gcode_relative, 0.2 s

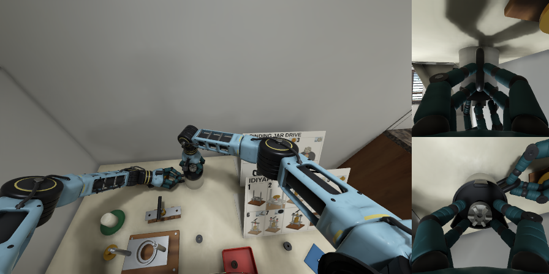R 510 20 136, 0 0 -100, 34 94 0, 40, tips 19 -29 131, 19 27 131, -19 25 130, -19 -27 131. L 496 106 67, 15 -85 -50, 98 17 0, 6, tips 18 11 131, 19 -11 130, -19 -12 130, -19 11 131. Base. Head -6 46. Camera 135 -7 735, 69 -7 -72, -10 -99 0

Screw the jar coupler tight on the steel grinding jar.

T1 G91 G1 X-0.2 Y0.0 Z2.8 A0.0 B0.0 C4.0 S38.1
T2 G91 G1 X0.0 Y0.0 Z0.0 A0.0 B0.0 C0.0 S0.0
